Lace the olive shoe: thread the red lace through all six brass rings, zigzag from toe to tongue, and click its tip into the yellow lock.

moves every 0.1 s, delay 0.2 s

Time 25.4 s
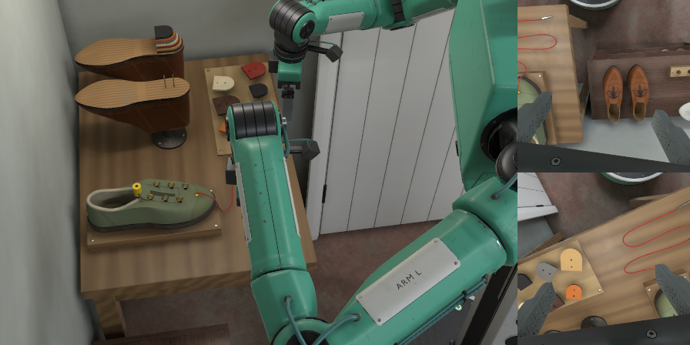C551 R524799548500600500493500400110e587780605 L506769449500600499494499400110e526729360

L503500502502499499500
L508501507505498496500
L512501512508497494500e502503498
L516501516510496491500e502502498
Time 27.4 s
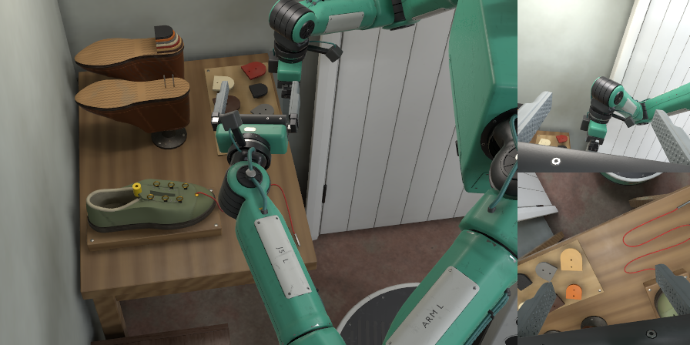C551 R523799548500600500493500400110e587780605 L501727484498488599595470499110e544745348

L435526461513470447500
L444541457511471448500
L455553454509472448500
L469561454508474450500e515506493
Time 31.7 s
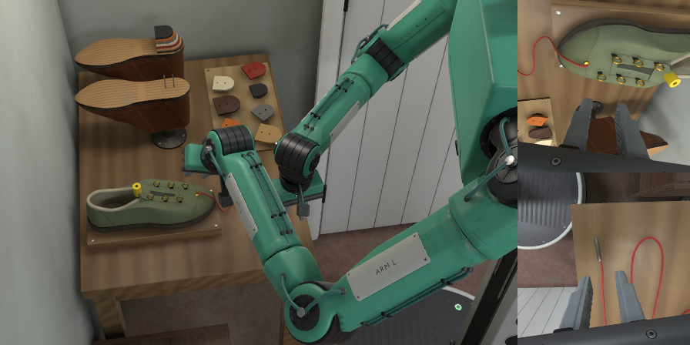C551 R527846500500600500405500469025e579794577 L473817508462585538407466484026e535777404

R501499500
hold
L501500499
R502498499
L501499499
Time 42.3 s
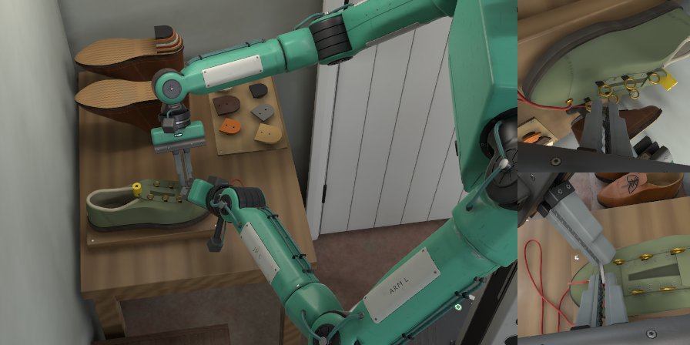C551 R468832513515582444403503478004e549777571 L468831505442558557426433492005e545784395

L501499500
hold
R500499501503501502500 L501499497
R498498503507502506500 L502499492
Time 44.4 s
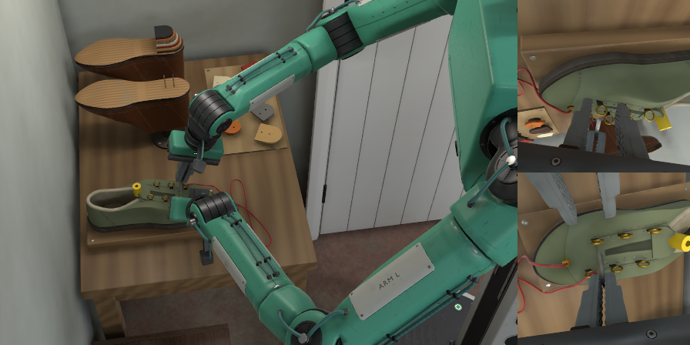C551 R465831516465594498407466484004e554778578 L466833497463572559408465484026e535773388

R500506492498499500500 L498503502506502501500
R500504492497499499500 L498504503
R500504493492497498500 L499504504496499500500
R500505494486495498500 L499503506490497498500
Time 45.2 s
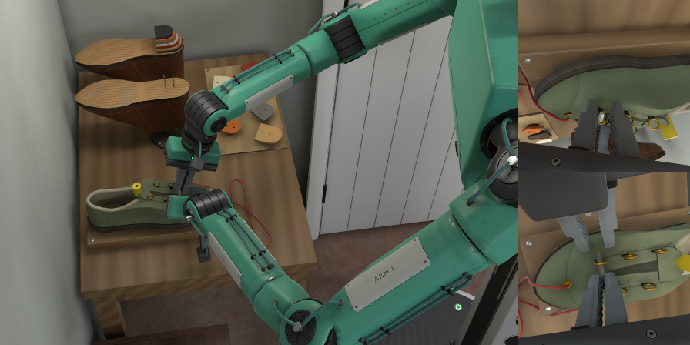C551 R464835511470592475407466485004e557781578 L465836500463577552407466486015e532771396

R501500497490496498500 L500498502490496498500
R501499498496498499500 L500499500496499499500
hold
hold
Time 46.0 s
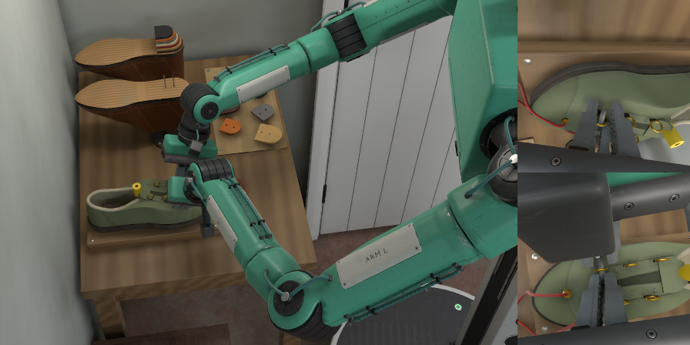C551 R464836509476587456407466484004e558781579 L464837501463587533407466485006e528770403

hold
hold
R501499500500500500511
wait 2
R501499499
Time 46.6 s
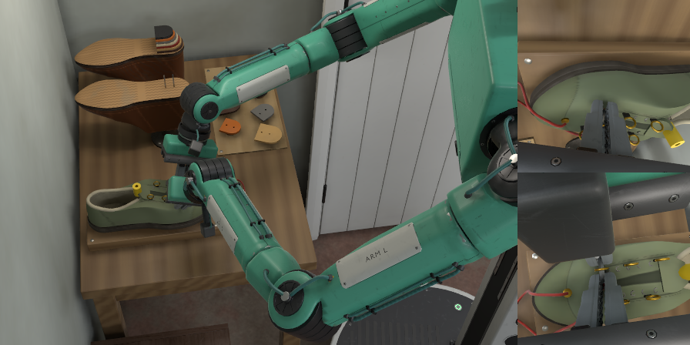C551 R464836510476587456407466484014e558781579 L464837501463587533407466485004e528770403

R502496499497500500500 L501499497499499500500
R504491499493498500500 L502499494496498500500
R506487500490496499500 L503498491493497499500
R506485500489496498500 L504497488490496499500
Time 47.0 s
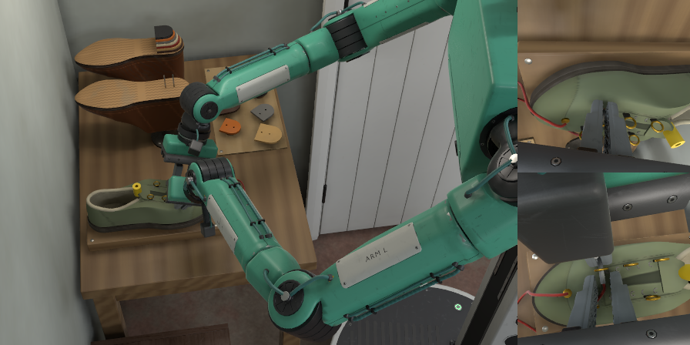C551 R464835509476585454407466485015e559781580 L464837501463587532407466485004e528770403

R505487499493497496507 L504497486489496498500
R503491497501498492500 L504496487489496498500
R501494496507499488500 L503493491491497503500
R501495495509499487500 L503490497494500511500
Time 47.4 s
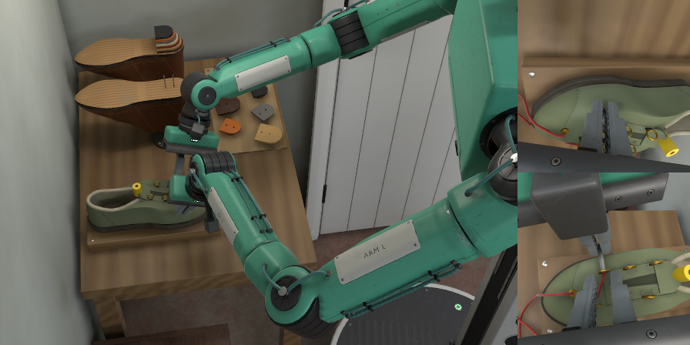C551 R466830510482580443406468484022e558780581 L466836496464592517407466485004e526767405

R501495496509499487500 L503489500497502517500
R502495496508500488500 L503489502498503519500
R502495497508500489500 L503489503498503518500
R502495498507499490500 L502490503498502516500
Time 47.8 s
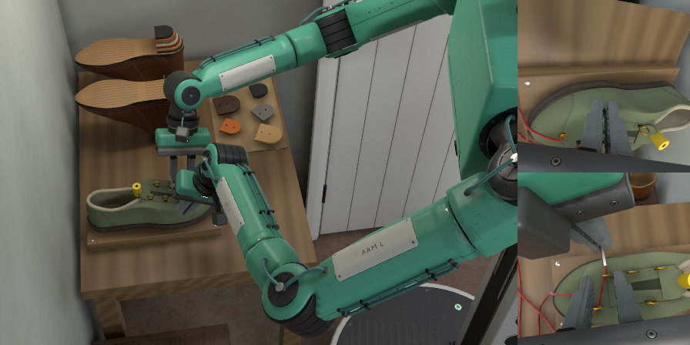C551 R466829508499588453403489480022e548775575 L466833495449585510414450488004e527768404

R501496499505500492500 L501493502499501511500
R501498499 L501497500500501505500
hold
hold
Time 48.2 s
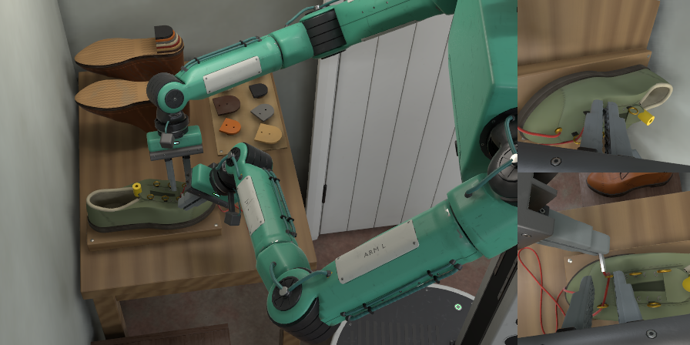C551 R466827507511591461402503480022e543771571 L467829496433574510425434492004e528769403

hold
R502503496500499500493 L501499500
R502506493
R502506492
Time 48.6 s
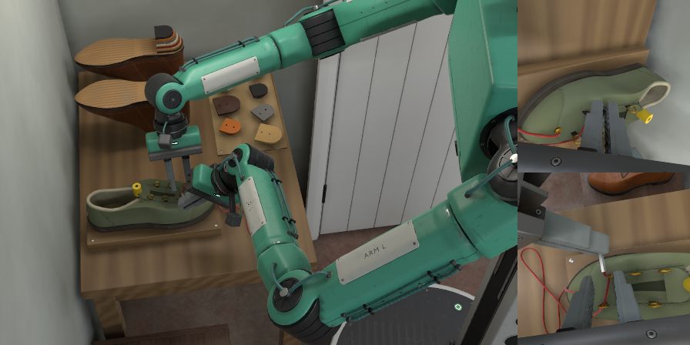C551 R466828507511591461402503480019e543771570 L467829496433574510426434492004e528769403

R501504494
R501502497
hold
hold
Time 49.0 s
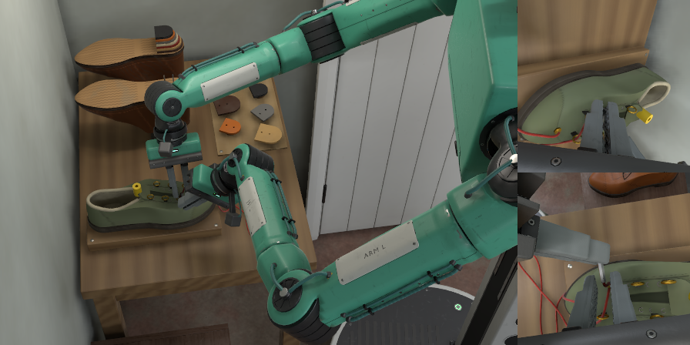C551 R466830504512591461402504479015e543772568 L467829496433574510425434492004e528769403

R501499499500500500485
hold
hold
hold
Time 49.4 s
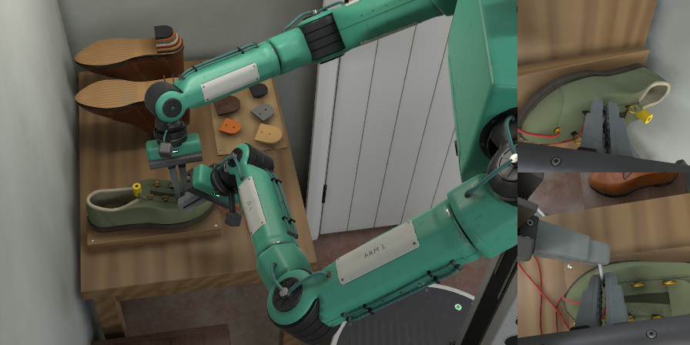C551 R466830504512591461402504479004e543772568 L467829496433574510426434492004e528769403

L501499500500500501512
hold
L502499500500500500500
hold
R501499504499500502500 L502497500500500499500
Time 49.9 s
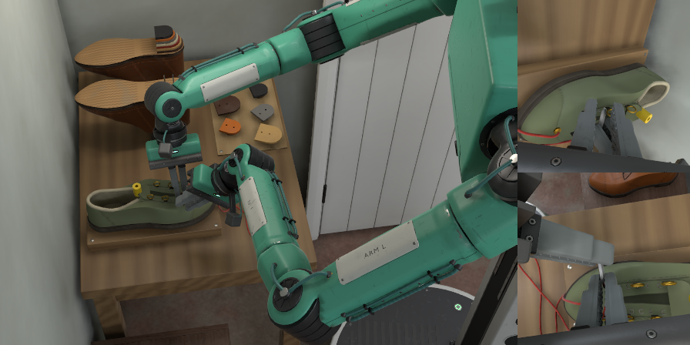C551 R466830504512591461402504479004e543772568 L467829496433573510426433492016e528770403

R499499512499501503500 L503495501501500498500e496495499
R498499519499501505500 L502495503503501496510
R497498523499501506500e506498517 L499498507505502493500
R497499524499501507500 L495501509506502491500
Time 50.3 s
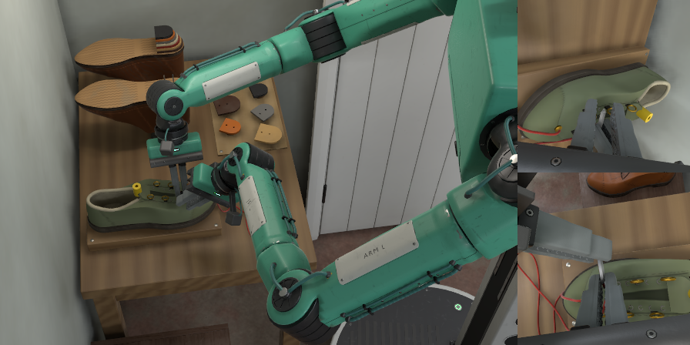C551 R466830507509591460402500480004e545773572 L467828496435575511424435491018e527768403

R496499524499500507500 L495502510507501490500
R496501524499501508500 L495502510507501490500
R495501524499501509500 L495501510507502491500
R494504521499501511500 L495501509507502491500
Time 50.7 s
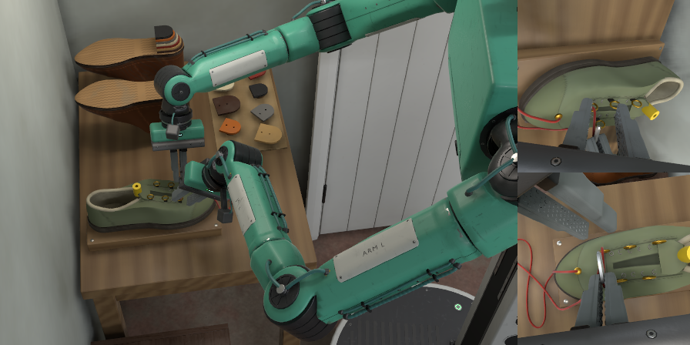C551 R464830517499591459402490480004e550773580 L465829500445581520416447487026e526767404

R492508516498502514500 L495501509507502490500
R491510510498502514500 L496500509506502491500
R491509502499501510500 L497500507505501493500
R493506497500501506500 L498500504503501496500
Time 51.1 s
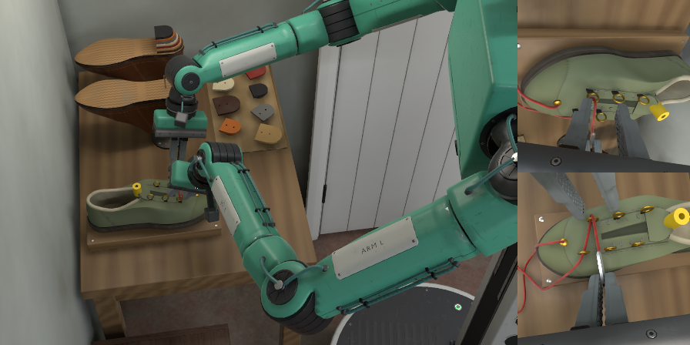C551 R460833526482588457405473483004e557776585 L462830504458586529409460485026e525766406

hold
R500500498500500501500 L501498499501500500500
hold
hold
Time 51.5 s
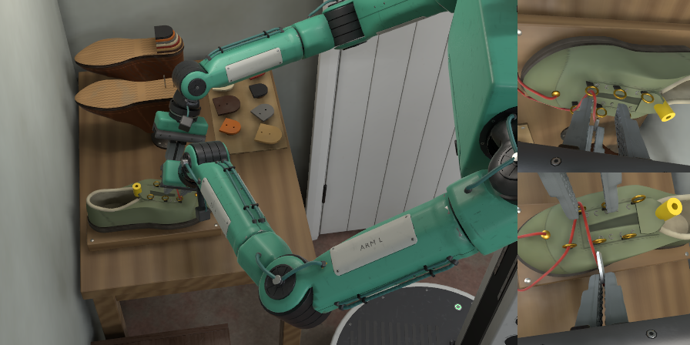C551 R458836526475587456407466484004e557777585 L461830506462587533407466485026e525765407

hold
R500499496 L499503502500500500489
R500500492 L498506505
R501500489 L497507507
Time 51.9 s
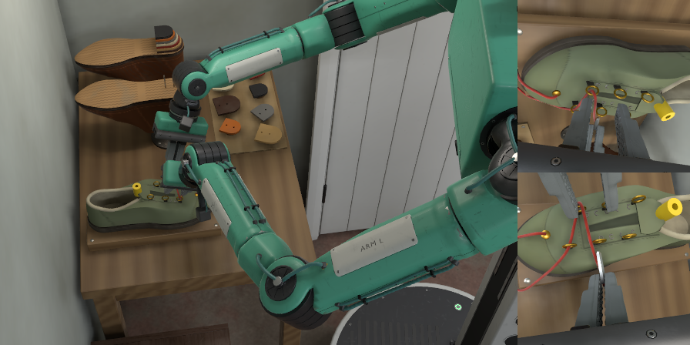C551 R458836526475587456407466484004e557777584 L461830506462586533407465484026e525766408

R502499487 L496507507
R504497486 L497508504
R504497487 L498506503
R503498491 L499503501
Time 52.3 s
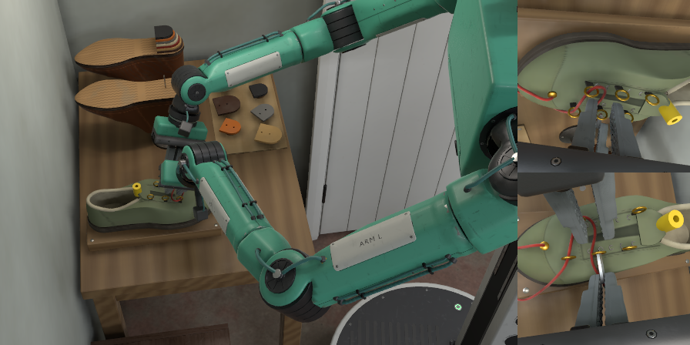C551 R458836521475587456407466484004e556778582 L459834509462586533407466484015e525766412

hold
hold
R501499499 L501499500500500500485
hold
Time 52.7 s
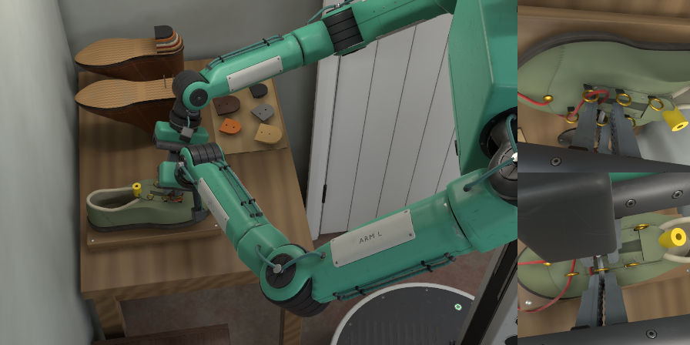C551 R458836518475587456407466484004e556778581 L459836510462586533407466484015e525767413

hold
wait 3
L501499499
R501499499500500500511
hold
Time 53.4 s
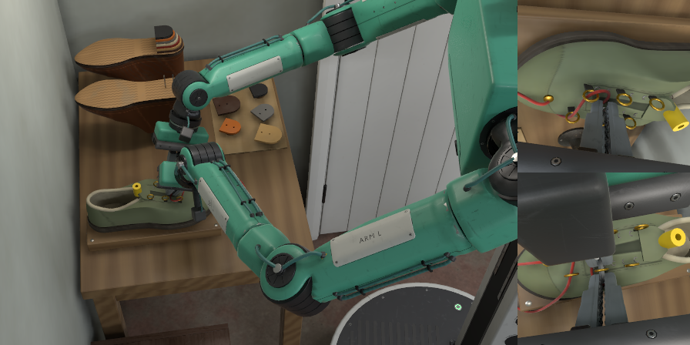C551 R458836518475586456407466484004e556778581 L459836510462586533407466484004e525767414

hold
R501498500
R501498500499500500500 L502499499498500500500
R502496502495499499500 L502498498492498499500
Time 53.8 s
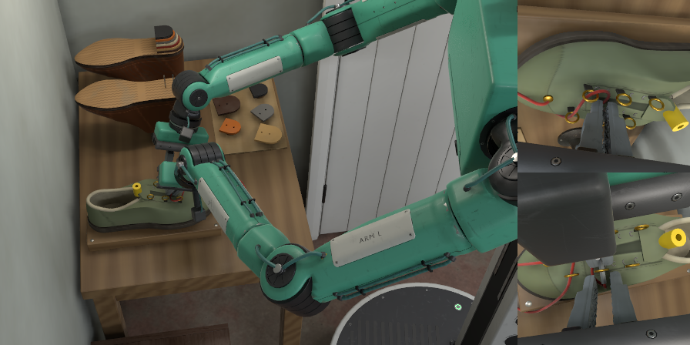C551 R458836518475586456407466484015e556779581 L459836510462586533407466484004e525767413

R503493505492497499500e500498505 L502497498486495498500
R503492506490496499500 L502496498483493497500
R502491506489496498507 L503496497482493497500
R503491506489496498500 L503494495482493497500
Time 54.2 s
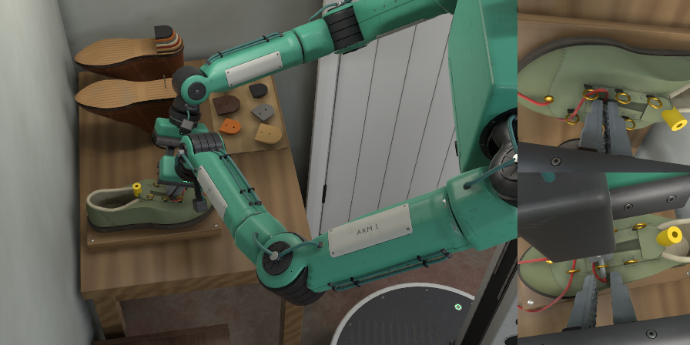C551 R459834520478582447407465485015e557778583 L459835509464592516407466485004e523764421

R503491505490496498500 L504493493483494497500
R503493501494497496500 L504493493488496499500
R502494497500498494500 L504494492
R502495495503499493500 L504495490500500500500e497497492
